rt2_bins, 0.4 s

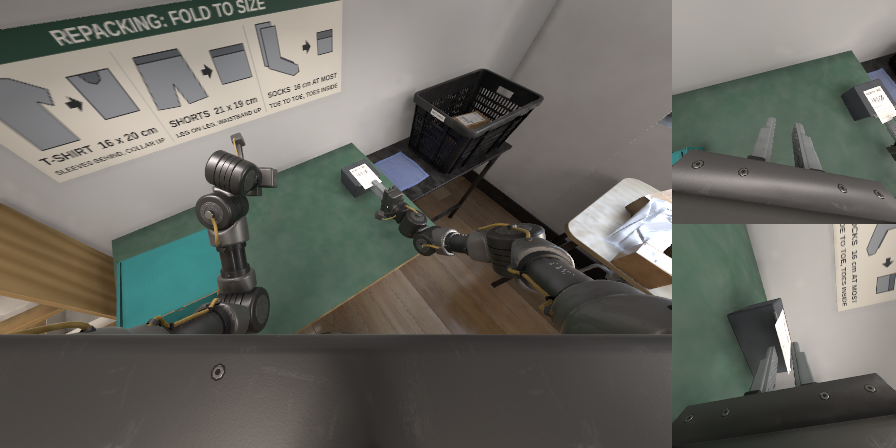R 695 -147 77, 86 50 -7, 6 3 100, 20. L 578 205 229, 64 0 -77, -2 -100 -1, 24. Base. Head 0 57. Camera 120 0 710, 54 0 -84, 0 -100 0

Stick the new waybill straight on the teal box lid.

0 132 131 128 128 128 128 208 128 128 128 128 128 128 198 128 128 128 128 128
